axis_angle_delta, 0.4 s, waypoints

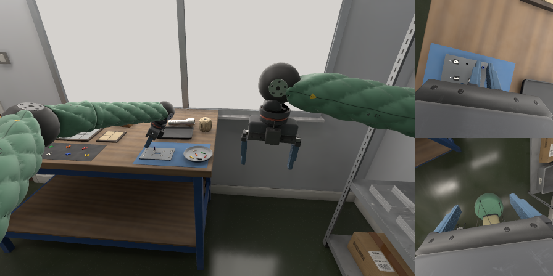R 640 -50 230, 0 0 -100, 0 -100 0, 110. L 983 480 30, -6 50 -86, 99 12 0, 13. Camera 155 19 551, 86 17 -47, 19 -98 0

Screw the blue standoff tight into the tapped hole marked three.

right position: 0.0 0.0 0.1
left position: 0.2 0.0 0.0; rotation: 0.01 0.00 1.00 31.3; gripper: 0.0
